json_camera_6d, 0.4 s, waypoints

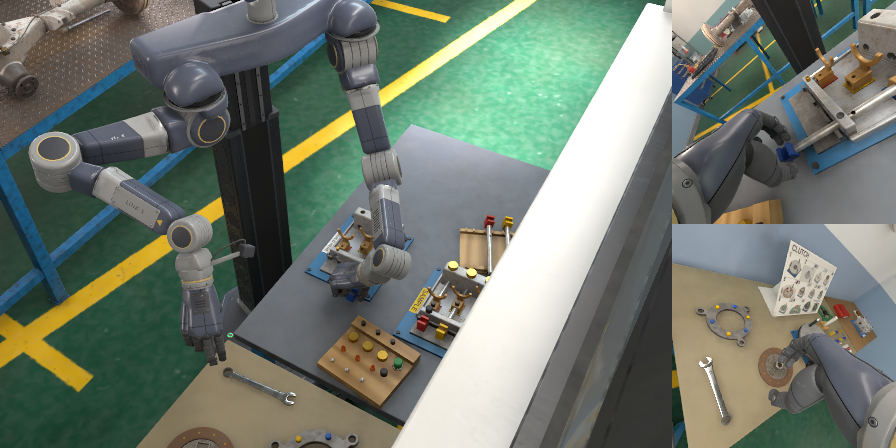R -238 240 1366, 2 70 71, 18 70 -69, 44, tips 16 17 124, 24 76 125, 6 76 126, -10 41 66, -21 39 60. L 37 171 1694, 3 67 74, 86 36 -36, 36, tips 15 -21 124, 24 -72 125, 7 -73 126, -10 -40 66, -22 -39 59. Base. Camera 1358, -2 -70 -71
{"right": {"position": [-0.238, 0.240, 1.366], "rotation": [0.984, -0.137, 0.113, 0.177, 0.700, -0.692], "gripper": 0.044, "thumb": [0.016, 0.017, 0.124], "index": [0.024, 0.076, 0.125], "middle": [0.006, 0.076, 0.126], "ring": [-0.010, 0.041, 0.066], "little": [-0.021, 0.039, 0.060]}, "left": {"position": [0.037, 0.171, 1.694], "rotation": [0.511, -0.649, 0.563, 0.859, 0.361, -0.363], "gripper": 0.036, "thumb": [0.015, -0.021, 0.124], "index": [0.024, -0.072, 0.125], "middle": [0.007, -0.073, 0.126], "ring": [-0.010, -0.040, 0.066], "little": [-0.022, -0.039, 0.059]}, "base": [0.000, 0.000, 0.000]}

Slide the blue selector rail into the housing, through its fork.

{"right": {"position": [-0.237, 0.240, 1.366], "rotation": [0.983, -0.141, 0.117, 0.183, 0.700, -0.691], "gripper": 0.044, "thumb": [0.015, 0.017, 0.124], "index": [0.024, 0.075, 0.125], "middle": [0.006, 0.076, 0.126], "ring": [-0.010, 0.041, 0.064], "little": [-0.021, 0.039, 0.060]}, "left": {"position": [0.039, 0.173, 1.696], "rotation": [0.516, -0.631, 0.580, 0.854, 0.432, -0.290], "gripper": 0.025, "thumb": [0.015, -0.026, 0.124], "index": [0.024, -0.067, 0.125], "middle": [0.006, -0.066, 0.126], "ring": [-0.010, -0.040, 0.066], "little": [-0.022, -0.039, 0.059]}, "base": [0.000, 0.000, 0.000]}
